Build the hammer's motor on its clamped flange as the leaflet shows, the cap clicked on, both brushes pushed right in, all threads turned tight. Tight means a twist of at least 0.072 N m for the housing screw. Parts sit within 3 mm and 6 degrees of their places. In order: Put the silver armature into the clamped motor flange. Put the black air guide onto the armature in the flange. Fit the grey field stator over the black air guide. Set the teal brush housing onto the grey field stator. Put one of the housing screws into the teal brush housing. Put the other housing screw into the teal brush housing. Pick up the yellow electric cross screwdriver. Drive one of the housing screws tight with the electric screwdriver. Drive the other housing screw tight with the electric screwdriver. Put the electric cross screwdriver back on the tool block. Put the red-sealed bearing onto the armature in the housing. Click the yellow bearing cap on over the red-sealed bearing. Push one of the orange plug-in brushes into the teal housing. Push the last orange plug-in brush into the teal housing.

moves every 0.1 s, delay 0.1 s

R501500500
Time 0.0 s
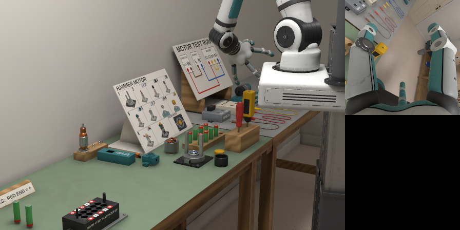C516 R579598774553552567577503436158t500410647i585472647m553573647r447573647l415472647e576475697

Ri502499499l498499499
Ri510497495l490497495
Ri519494489l481494489
Ri518494489l482494489
Ri516495489l484495489
Ri512496490l488496490
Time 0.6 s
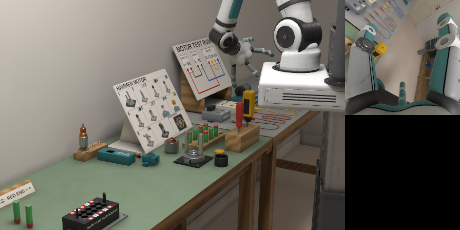C516 R579598774553551567577503436158t500410647i603467637m553573647r447573647l397467637e576475697

hold
Ri505499496l495499496
hold
R495500500501502503500t500504500i501500500m498497500r502497500l499500500
R486502500502505508500t500507500m496494500r504494500
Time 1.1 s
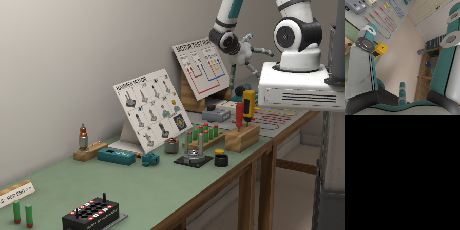C516 R579598774553552567577504436158t500410647i613464629m553573647r447573647l387464629e576475697

R473505500503509514500t500510500m494492500r506492500
R462507499504513518500t500511500m494491500r506491500
R455508497504515521500t500509500m494491500r506491500
R451508495503515523500t500507500m494491500r506491500
R450508493502515523500t500505500m493491500r507491500
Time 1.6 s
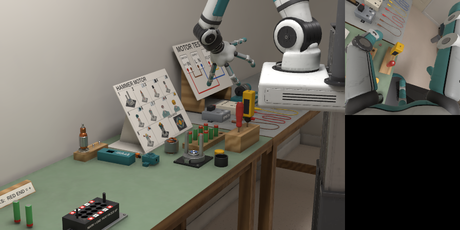C516 R560602773550563560556529423134t500425647i613464629m544560647r456560647l387464629e571477697

R449506492502514522500t500505500m493491500r507491500
R449505490501514521500t500506500m493491500r507491500
R450505489500513520500t500507500m493491500r507491500
R450504488500513520500t500508500m493491500r507491500
R451502486500513519500t500508500m493491500r507491500
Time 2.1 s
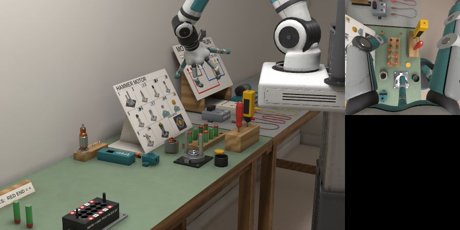C516 R532606768536579550519546413106t500434647i613464629m534547647r466547647l387464629e564479697

R451501485499512518500t500509500m493490500r507490500
R451500484498511518500t500509500m493490500r507490500
R452499482497511518500t500509500m493490500r507490500
R452498481496512517500t500509500m493490500r507490500
R453496481496512517500t500510500m493490500r507490500
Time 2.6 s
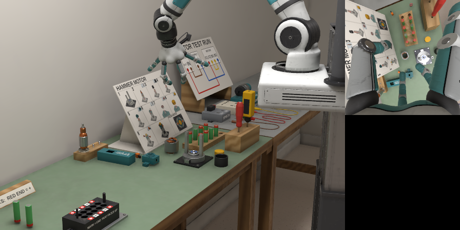C516 R504607758519589541484544412074t500447647i613464629m524534647r476533647l387464629e558482695

R453496480496511516500t500511500m496495500r504495500
R454495478495510516500t500511499m496495499r504495499
R454493478495510516500t500511499m497496499r503496499
R455492477494511515500t500511500
R456491476493511514500t500505498m497495498r503495498
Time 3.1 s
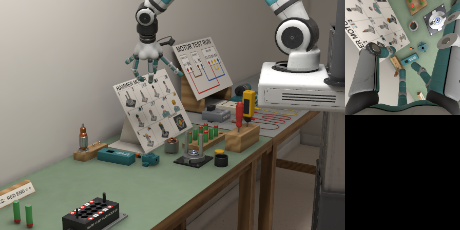C516 R478604747499595531455528415049t500463646i613464629m518525646r482525646l387464629e553484692

R456490475493510514500t500520491i497501502m488484491r512484491l503501502
R456488474493509514500t500501500i500499500m500500501r500500501l500499500
R458488473492510514500t500500502i501499499l499499499
R459487473492510514500t500499502i501500499m501502502r499502502l499500499
R460486473492509513500t500498502i500500499m503504502r497504502l500500499
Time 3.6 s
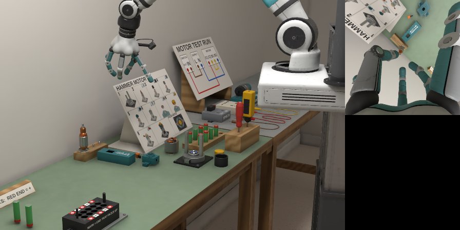C516 R453599732480596520435503424037t500472645i613463629m515521646r485521646l387463629e548486689

R461485472491509512500
R467486475492508511500
R475488480493506509500i501500500m502502500r498502500l499500500
R486492488495503505500i501500500l499500500
R496496495498501502500
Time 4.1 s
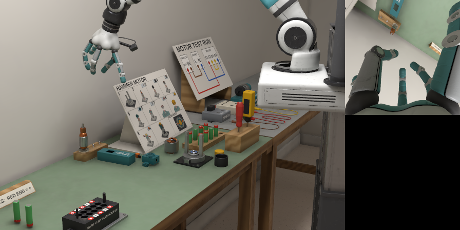C516 R434592719465593511426480436041t500471647i613463628m517523647r483523647l387463628e544488686

R500498500
hold
hold
Ri502499498l498499498
R502499501
R503499501
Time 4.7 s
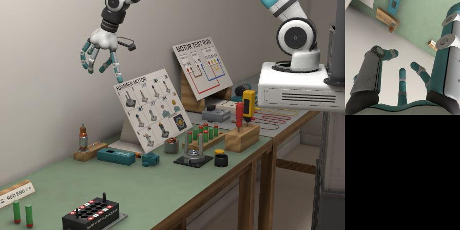C516 R434592718464593511426479436042t500471647i612464630m517523646r483523646l388464630e544488686

R503498501i501500499l499500499
hold
hold
hold
B502503496
B509512486
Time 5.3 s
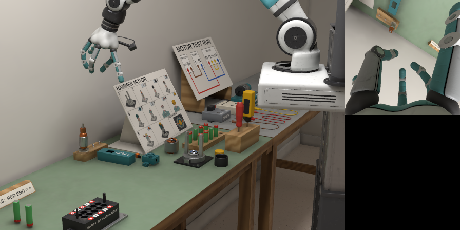C516 R434592718464593511426479436042t500471647i613463629m517523646r483523646l387463629e545488686

B517523473
B526533460
B532541451
B537546445
B539547442
